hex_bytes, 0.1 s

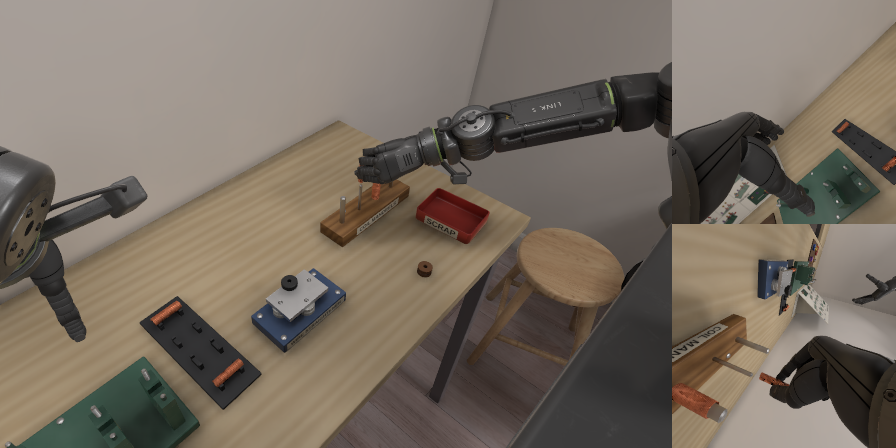R 59 492 657, -64 50 59, -68 0 -74, 0, tips 13 29 104, 13 48 105, 5 36 57, -8 35 51, -18 34 46. L -241 322 243, 0 100 0, 70 0 -72, 81, tips 13 10 103, 18 -89 104, 3 -90 105, -11 -90 102, -24 -88 86. Camera 620, 1 69 72, 100 -2 0

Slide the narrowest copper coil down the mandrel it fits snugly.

800800800800800800FFF800800800800800800800800800800800800800800800800800800800800800000800800800800800800800800800800800800800800800
